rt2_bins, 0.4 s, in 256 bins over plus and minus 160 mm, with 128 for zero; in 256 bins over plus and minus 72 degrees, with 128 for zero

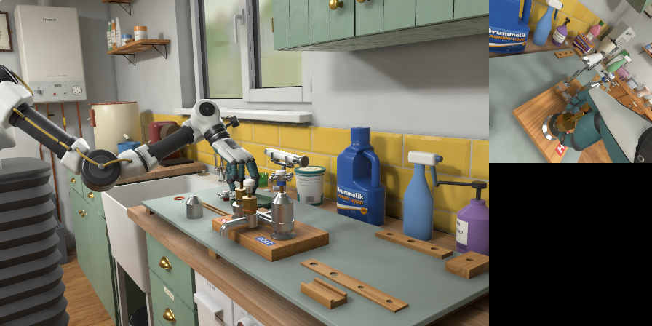R 508 -533 152, 0 0 -100, 21 -98 0, 46, tips 15 16 125, 24 77 125, 6 78 125, -10 41 66, -22 39 60. Base. Camera -172 -1388 416, 62 76 -18, 77 -64 -4

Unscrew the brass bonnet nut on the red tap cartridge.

0 127 128 126 128 128 125 132 128 128 128 128 128 128 128 128 128 128 128 128 128 128 128 128 128 128
